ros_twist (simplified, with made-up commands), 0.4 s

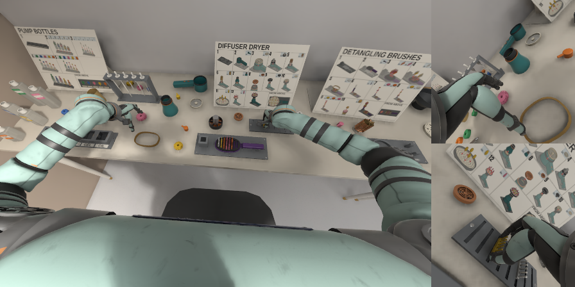R 539 -211 29, 0 0 -100, 100 -2 0, 23, tips 12 14 105, 12 64 105, 5 36 59. L 454 381 116, -2 0 -100, -100 2 1, 81, tips 13 10 103, 18 -89 104, 3 -89 105. Base. Camera 96 5 629, 46 3 -89, 7 -100 0

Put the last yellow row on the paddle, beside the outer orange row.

right_twist: {linear: {x: -0.060, y: 0.070, z: 0.077}, angular: {x: 0.00, y: 0.00, z: 0.00}}
right_gripper: {position: 0.008}
right_thumb: {thumb_x: 0.000, thumb_y: 0.000, thumb_z: 0.000}
right_index: {index_x: 0.000, index_y: 0.000, index_z: 0.000}
right_middle: {middle_x: 0.000, middle_y: 0.000, middle_z: 0.000}
left_twist: {linear: {x: 0.000, y: 0.000, z: 0.000}, angular: {x: 0.00, y: 0.00, z: 0.00}}
left_gripper: {position: 0.081}
left_thumb: {thumb_x: 0.000, thumb_y: 0.000, thumb_z: 0.000}
left_index: {index_x: 0.000, index_y: 0.000, index_z: 0.000}
left_middle: {middle_x: 0.000, middle_y: 0.000, middle_z: 0.000}
cmd_vel: {linear: {x: 0.000, y: 0.000}, angular: {z: 0.000}}
